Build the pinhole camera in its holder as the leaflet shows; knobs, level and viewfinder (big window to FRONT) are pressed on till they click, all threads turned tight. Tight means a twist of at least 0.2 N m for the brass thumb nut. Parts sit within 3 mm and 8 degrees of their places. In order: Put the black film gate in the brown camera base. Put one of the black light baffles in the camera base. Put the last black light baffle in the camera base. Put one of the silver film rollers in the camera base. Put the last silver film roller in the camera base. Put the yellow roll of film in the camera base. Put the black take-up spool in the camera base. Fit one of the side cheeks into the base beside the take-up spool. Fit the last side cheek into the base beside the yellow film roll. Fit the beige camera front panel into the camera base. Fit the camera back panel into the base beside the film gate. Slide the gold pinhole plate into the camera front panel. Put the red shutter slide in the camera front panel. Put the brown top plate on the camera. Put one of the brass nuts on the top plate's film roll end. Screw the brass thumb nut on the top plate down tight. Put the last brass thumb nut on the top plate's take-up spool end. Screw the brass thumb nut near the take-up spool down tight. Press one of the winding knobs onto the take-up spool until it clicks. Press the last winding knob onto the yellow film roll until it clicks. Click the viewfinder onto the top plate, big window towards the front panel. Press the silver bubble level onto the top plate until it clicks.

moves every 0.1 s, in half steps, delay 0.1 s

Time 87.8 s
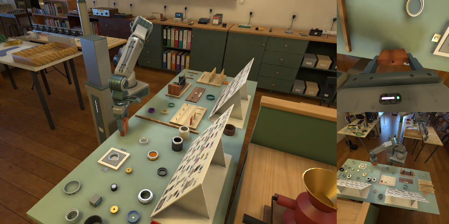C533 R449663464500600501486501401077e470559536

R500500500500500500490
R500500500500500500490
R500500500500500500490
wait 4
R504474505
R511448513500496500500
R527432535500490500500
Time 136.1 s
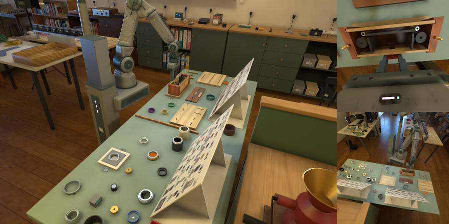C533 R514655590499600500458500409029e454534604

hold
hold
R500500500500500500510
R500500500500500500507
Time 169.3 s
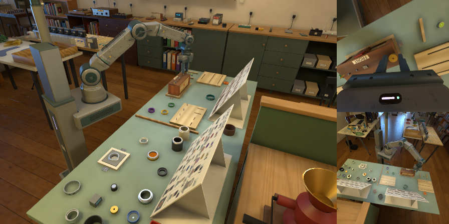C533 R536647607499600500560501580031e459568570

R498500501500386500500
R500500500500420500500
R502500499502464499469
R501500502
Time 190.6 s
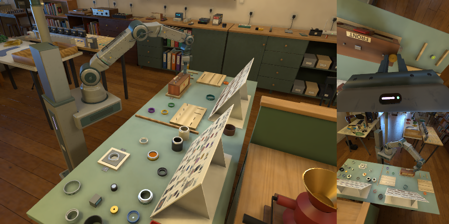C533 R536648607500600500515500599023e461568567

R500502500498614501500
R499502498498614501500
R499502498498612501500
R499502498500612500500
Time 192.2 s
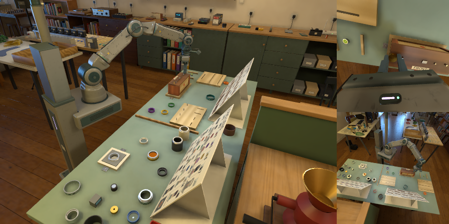C533 R536648607500600500474500403023e453570585

R499502498501612502500
R500502500500614500500
R500502500498614501500
R500502500498614501500
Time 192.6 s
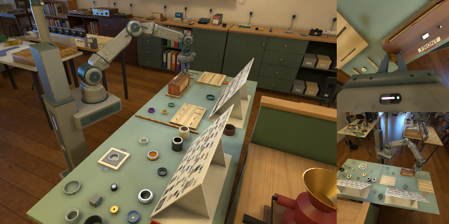C533 R536648607500600500412500452023e451572589

R500502500500614500500e492518526
R500502500500614500500
R500502500500612500500
R500502500500578500500
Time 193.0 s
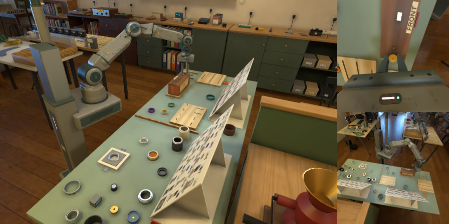C533 R536648607500600499404500530023e450576594

R500502500500536500500
hold
R500500500500494500500
hold
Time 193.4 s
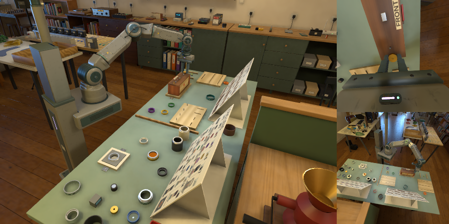C533 R536648607500600499414500552024e450577596

hold
hold
hold
R500500500500500500510
R500500500500500500507
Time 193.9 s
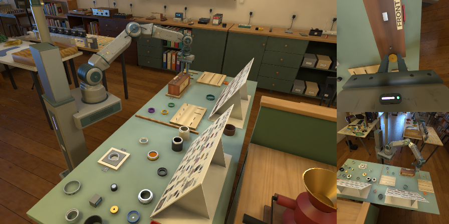C533 R536648607500600499413500549025e450577595

hold
hold
hold
hold
R498476494
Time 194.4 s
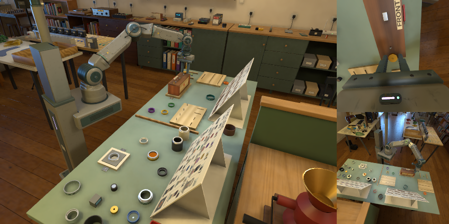C533 R536648607500600499413500549030e450577595

R495454487
R487446458498498501500
R479458429496498501500
R473478405494496502500
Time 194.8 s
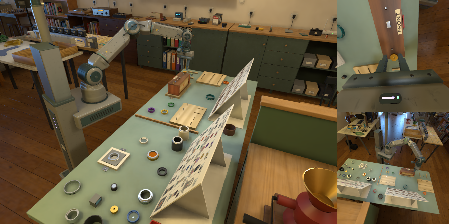C533 R534640601499600499413500548030e448573593

R470492396494496500500
R469504392494496500500
R468506390494496500503
R468508390492496503500
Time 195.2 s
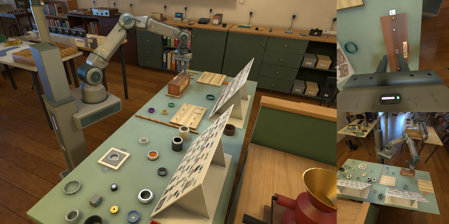C533 R528639580499600495411502546030e443563588

R468508390492496503500
R468508390492496503500e491478475
R468506390494496502500e493480475
R468506390494496502500
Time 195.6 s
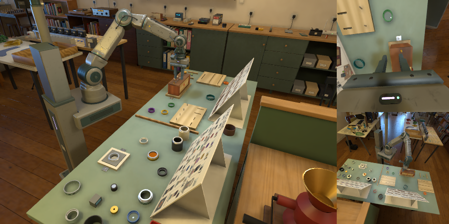C533 R521640558498600490410502543033e440557582

R469508392494496500500
R466508391492496501500
R467508393492496503500
R468508390492496503500
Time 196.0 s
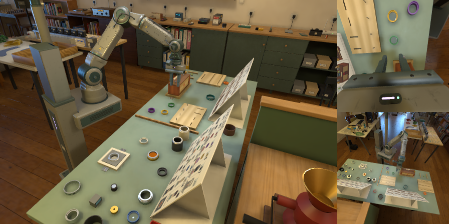C533 R514642535498599486409503540033e439553576

R468508390494496502500
R468506390494496502500
R469506392494496502503
R469508392494496502500
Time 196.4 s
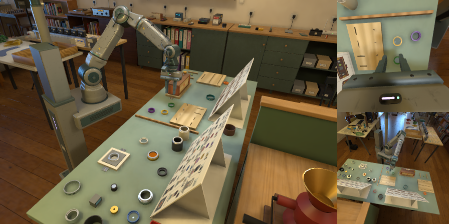C533 R507644513496598483407503537035e441551568

R468508390492496501500
R466508391492496503500
R467508393494496502500
R469508392494496502500
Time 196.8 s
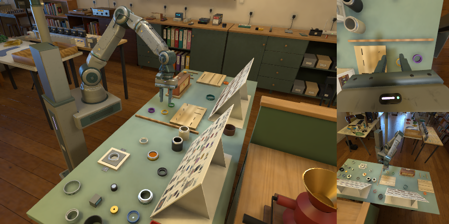C533 R500646491495598478406503534036e445550559

R468508390494496502500
R468506390492496503500
R466508391492496503503
R467508393492496501500
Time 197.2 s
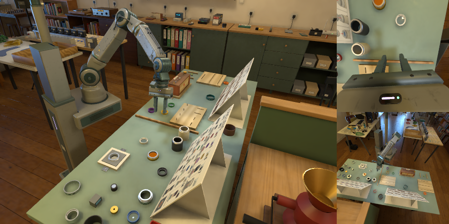C533 R494647468495596474405503531037e449552548

R467508393494496500500
R468506390494496502500
R468508390494496502500
R469508392494496502500
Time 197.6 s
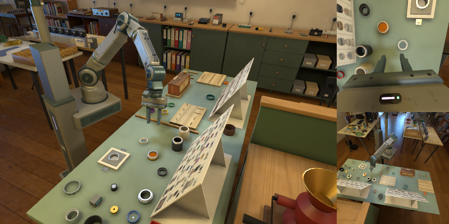C533 R487649446494595470404503529039e453555535

R467508393494496502500
R466506391492496503500
R466508391492496503503
R467506393494496502500
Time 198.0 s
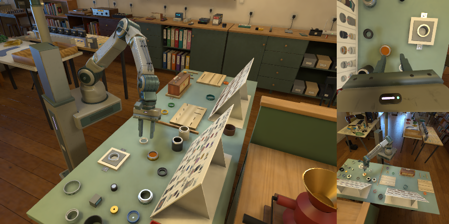C533 R480650423493594466403502526041e455559520

R469508392494496502500
R469508392494496502500
R469508392492496503500
R467506393492496501500
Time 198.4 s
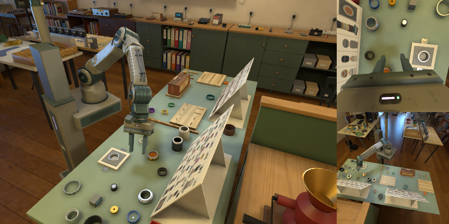C533 R474652401492593463403501523042e455566504

R467508393494496500500
R467506393494496502500
R467508393494496502500
R469510392492496503500
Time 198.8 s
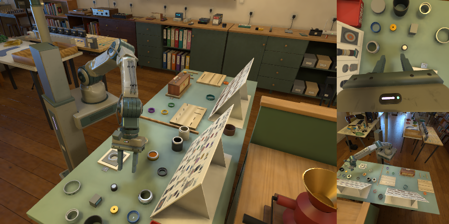C533 R467654379492591459402500520042e452576487

R468518395492496503500
R473532404494496502500
R476544419496496501500
R484548448
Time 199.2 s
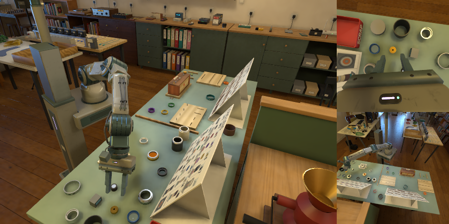C533 R460659358491589456402499518042e445591470

R494544477
R501526496497500499500
R500510500
hold
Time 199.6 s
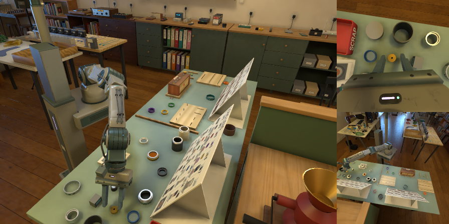C533 R459666353492589455401499517042e441601464

hold
hold
R505508502498500501500
R506518506
R506524506
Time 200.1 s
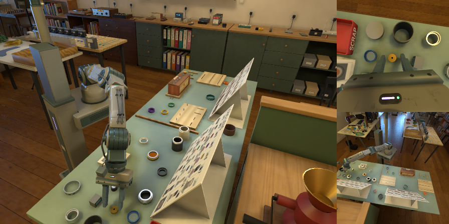C533 R459667353492588454401500517042e442601464

R503520503
R500512500
hold
hold
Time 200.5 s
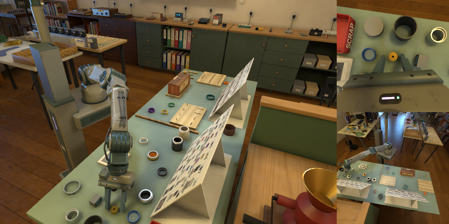C533 R460671354491588454401499517042e443602465

R500500500500500500460
R500500500500500500460
R500500500500500500460
R500500500500500500490
R501500502500500500490
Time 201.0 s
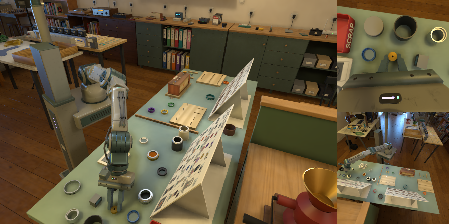C533 R460671354491588454401499517023e443602465

R499500503500500500490
hold
R500500500
hold
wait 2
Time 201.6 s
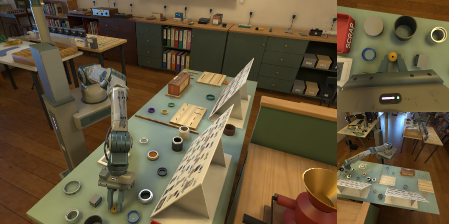C533 R460671354491588454401499517023e443602465

R501474504
R503448514
R509428539500498500500
R517430566
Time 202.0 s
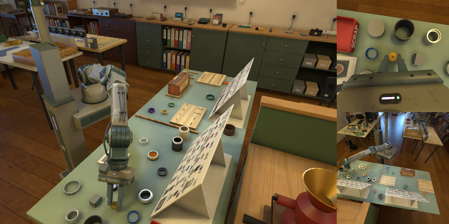C533 R460664356492588454401500517023e443598466

R525442589500496500500e540410584
R526460599e536418591
R525474603501498502500e530426591
R526480605501496502500e523434590
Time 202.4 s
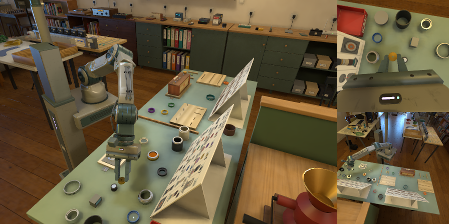C533 R465654374493588453401500514023e450580482

R527484607
R527488609502496499500
R529488608
R529488607501496502500
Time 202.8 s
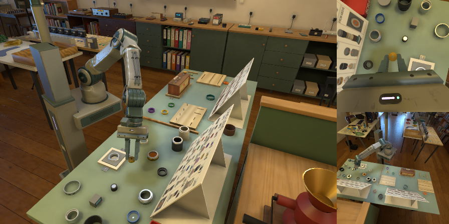C533 R471651396495588453401500511023e454567500

R529488607501496502500
R527488607
R527486607500498500500
R529488608500496500500
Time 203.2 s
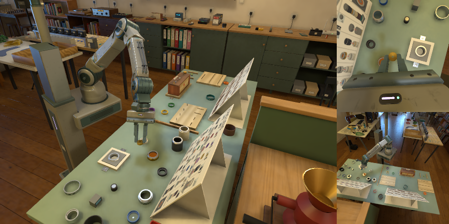C533 R477648418495588453400500509023e454559518

R529488608500496500500
R529488607501496502500
R529488607501496502500
R529488607500496500500
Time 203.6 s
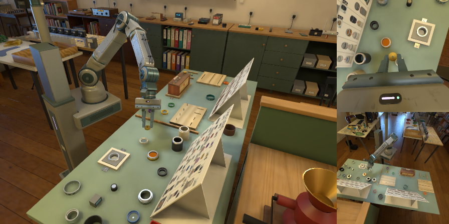C533 R483646440497588453400499506023e452554536

R527488607502496499500
R527488607
R529488607500496500500
R529488608500496500500
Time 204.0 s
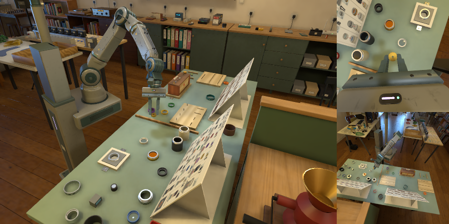C533 R488643462498588453400500503023e447551553

R527488609501496502500
R527488607501496502500
R529490607500496500500
R527488607500496500500
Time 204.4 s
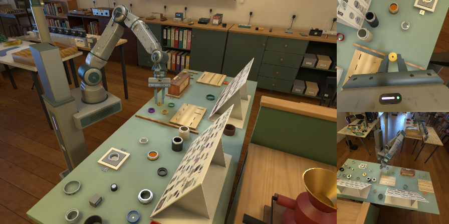C533 R494641485499588453400499500023e441550568

R527488607500496500500
R529488607500496500500
R529490607500496500500
R527490607501496502500
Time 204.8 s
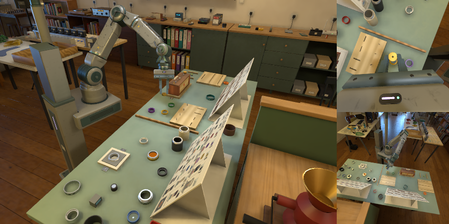C533 R500638507501588453400500497023e434552580

R527488607503496501500
R529488607502496499500
R527488607500496500500
R527490609500496500500
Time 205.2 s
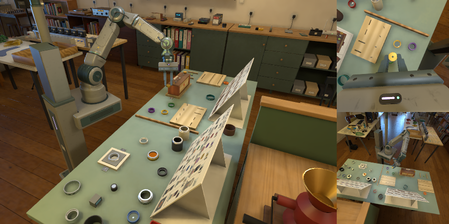C533 R506636529502588453400499495023e429554589

R527494607500496500500
R528500605500496500500
R525518595501496502500e503534539
R519534580
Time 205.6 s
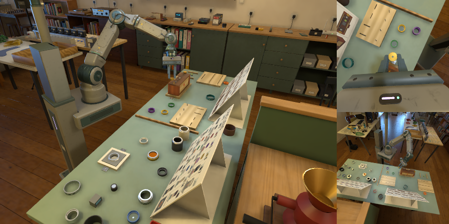C533 R511635551503588453400499492023e427559597

R512544547500498500500
R507540519
R501526502
hold
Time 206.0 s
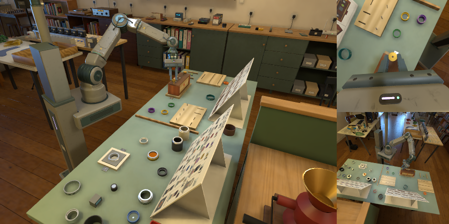C533 R514643559503588452400499491023e429566603

hold
R500498500
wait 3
R502500506
R504502511
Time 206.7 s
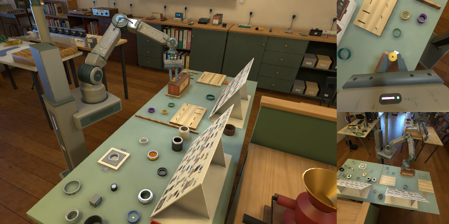C533 R514643559504588453400499491023e429566603

R505502515502500499500
R505502513
hold
hold
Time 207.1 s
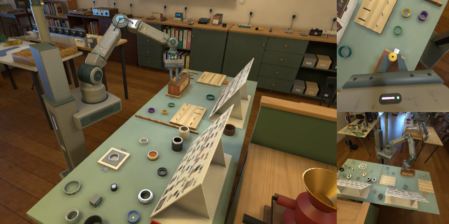C533 R515644562504588454400500491023e429567603

hold
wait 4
R500500500498500501500
R500502500
R500506500496500501500
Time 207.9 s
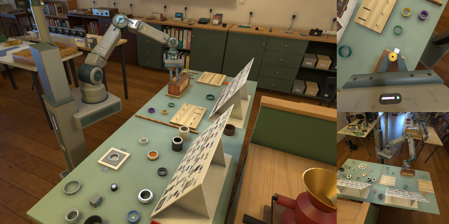C533 R515644562504588453400499491023e429567604

R500510500
R500510500
R499512498
R499508498
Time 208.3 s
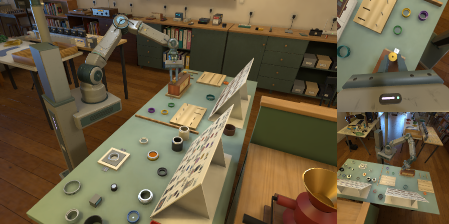C533 R515646562503587452400499491023e430568605

R500508500
hold
R499502498
hold
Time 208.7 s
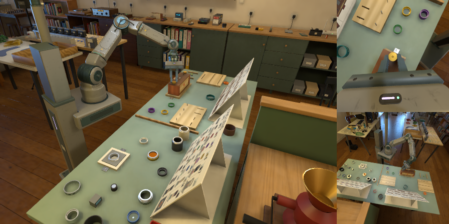C533 R515647562503588452400499491023e430569605

hold
R500500500
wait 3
R500500500500500500510
R500500500500500500508
hold
hold
R499500498511500500500
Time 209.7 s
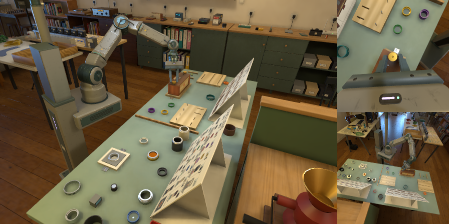C533 R515647562503588452400499491031e430569605

R501504496535500503500
R500504494559502505500
R502500495570502505500
R502496499560482509500
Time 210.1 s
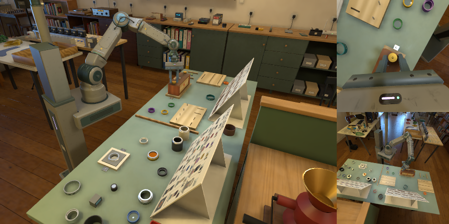C533 R514648562501596472400499491031e433561595

R501496502534436507500
R499498503512398504500
R499498503503380501500
R500498500500378500500
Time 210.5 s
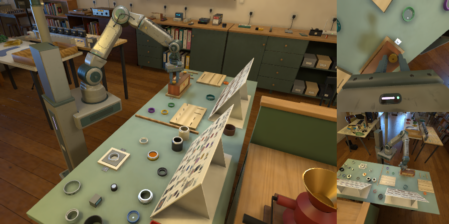C533 R515647562499600499411499454031e437552577

R501500497500378500500e501486466
R500500500500378500500
R500500500500378500500
R500500500500378500500
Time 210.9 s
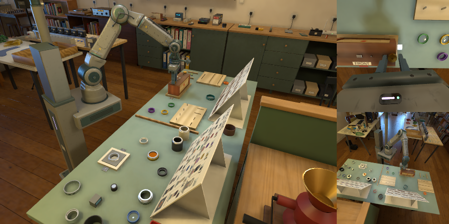C533 R515647562499600499479499402031e437549570

R500500500500378500500
R500500500500378500500
R500500500501378502500
R498498501500378500500
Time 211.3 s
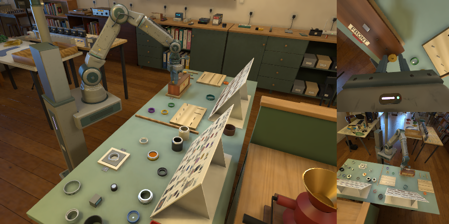C533 R515647562500600499561500421031e438547562

R500500500500378500500
R500500500500378500500e503496478
R500500500500378500500
R500500500500378500500
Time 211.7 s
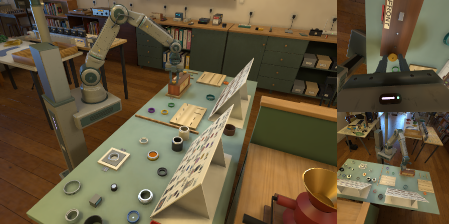C533 R515647562499600499600501496031e439546556

R499500498500378500500
R500500500502396499500
R501498502502442499500
R500498500500480500500
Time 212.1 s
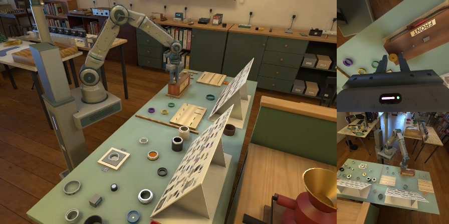C533 R515647562499600499570501571031e440545551

R500500500
hold
hold
hold
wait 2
